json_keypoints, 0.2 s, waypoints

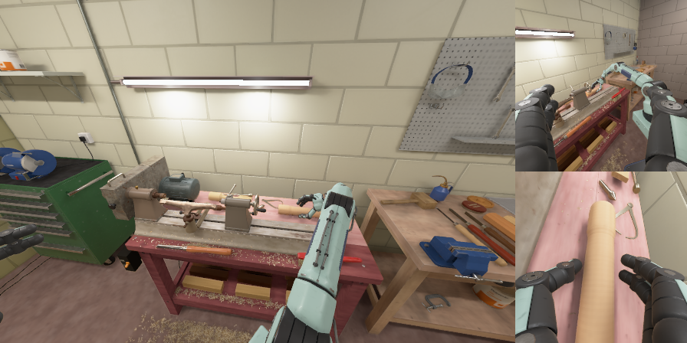R 393 -880 46, 67 19 -72, 53 -79 29, 65, tips 0 -44 177, 15 43 178, -15 43 178. L 476 96 494, -20 -98 -7, -98 21 -2, 152, tips 0 92 177, 15 -91 178, -15 -91 178. Camera 31 -68 794, 59 -65 -49, -74 -67 0
{"right": {"points": [312.6, -902.0, 132.5, 369.9, -845.9, 33.6, 415.4, -913.5, 58.3], "thumb": [0.0, -44.4, 176.8], "index": [15.2, 43.2, 178.0], "middle": [-15.2, 43.2, 178.0]}, "left": {"points": [500.2, 212.7, 502.9, 391.5, 113.3, 493.0, 560.1, 77.9, 495.9], "thumb": [0.0, 92.1, 176.5], "index": [15.2, -90.7, 178.0], "middle": [-15.2, -90.7, 178.0]}}

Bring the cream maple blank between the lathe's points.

{"right": {"points": [322.2, -898.7, 122.4, 378.8, -842.2, 22.9, 425.5, -910.9, 48.5], "thumb": [0.0, -45.7, 176.8], "index": [15.2, 44.3, 178.0], "middle": [-15.2, 44.3, 178.0]}, "left": {"points": [500.0, 213.3, 503.0, 391.2, 113.9, 493.1, 559.8, 78.4, 496.1]}}
